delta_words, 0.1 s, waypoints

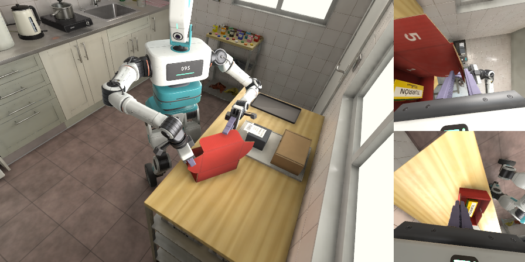R 42 755 597, 33 93 17, -41 -2 91, 2. L 188 708 728, -43 0 -90, 1 -100 0, 31. Base. Camera 932, 6 69 72, 100 -8 0

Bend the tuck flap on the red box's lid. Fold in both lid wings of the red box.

R left 1 tipaway 0 open 2 L right 30 up 20 away 40 tipaway 18 tipleft 8 close 1 B500500500
